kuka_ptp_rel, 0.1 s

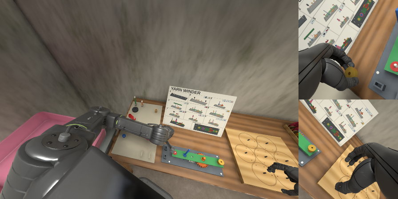R joints 29 99 -55 122 79 -27 5, 402 -371 211, 0 0 -100, 91 42 0, 48, tips 13 9 105, 20 70 105, 6 70 105, -9 34 55, -18 33 50. L joints 41 40 -81 124 11 -78 71, 399 65 106, 0 1 -100, -98 22 0, 21, tips 13 -21 104, 20 -53 105, 5 -56 105, -8 -36 47, -18 -35 43. Torso joints 808. Base. Camera 123 38 699, 61 34 -72, 49 -87 0

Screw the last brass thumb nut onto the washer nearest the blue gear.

R: PTP_REL {A1 -0.03, A2 -0.08, A3 -0.02, A4 -0.14, A5 0.10, A6 0.03, A7 -0.16}
L: PTP_REL {A1 8.63, A2 -0.91, A3 -8.89, A4 -0.05, A5 1.91, A6 1.39, A7 7.29}
L: GRIP(6.5)
